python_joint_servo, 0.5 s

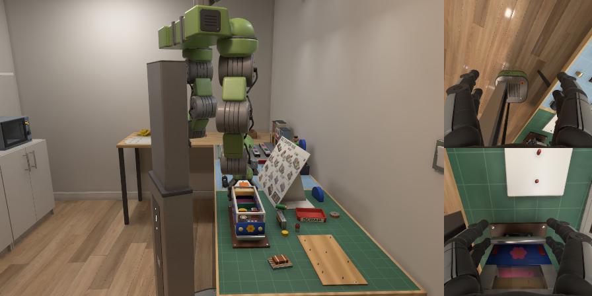R joints -57 -29 35 88 141 116 -141, 235 40 856, 0 0 -100, 93 -36 0, 98, tips 19 -57 146, 18 57 147, -18 58 147, -18 -58 146. L joints 92 -22 57 81 69 -159 158, 68 549 1005, 0 -1 -100, 100 1 0, 126, tips 18 74 147, 18 -74 147, -18 -74 147, -18 74 147. Torso joints 841. Base. Camera -375 -1106 1407, 39 89 -24, 92 -40 0
right.servo_j([-0.990, -0.499, 0.619, 1.537, 2.464, 2.032, -2.458])
right.gripper.move(0.098)
right.move_thumb(0.019, -0.057, 0.146)
right.move_index(0.018, 0.057, 0.147)
right.move_middle(-0.018, 0.058, 0.147)
right.move_ring(-0.018, -0.058, 0.146)
left.servo_j([1.608, -0.387, 0.997, 1.420, 1.213, -2.769, 2.759])
left.gripper.move(0.126)
left.move_thumb(0.018, 0.074, 0.147)
left.move_index(0.018, -0.074, 0.147)
left.move_middle(-0.018, -0.074, 0.147)
left.move_ring(-0.018, 0.074, 0.147)
torso.move(0.841)
base.move(0.000, 0.000, 0.000)

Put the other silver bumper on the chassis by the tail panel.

right.servo_j([-0.993, -0.480, 0.592, 1.503, 2.472, 2.003, -2.440])
right.move_middle(-0.018, 0.047, 0.148)
right.move_ring(-0.018, -0.047, 0.147)
